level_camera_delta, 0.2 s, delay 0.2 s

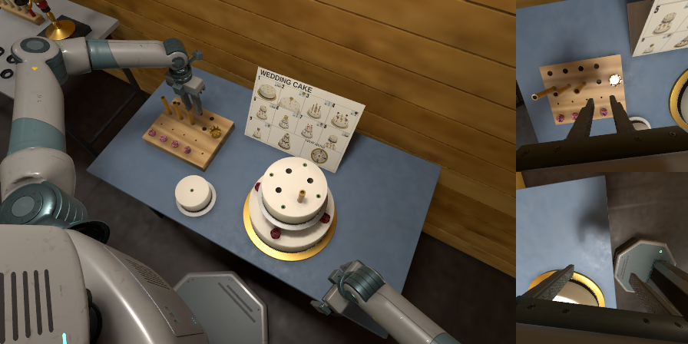R 182 964 94, -10 99 10, -69 0 -72, 128. L -271 906 716, 0 100 -1, 88 -1 -48, 36. Base. Camera 1116, -3 90 44, 100 3 0

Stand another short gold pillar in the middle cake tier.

R500500500 L451528553501500500500 B500500500
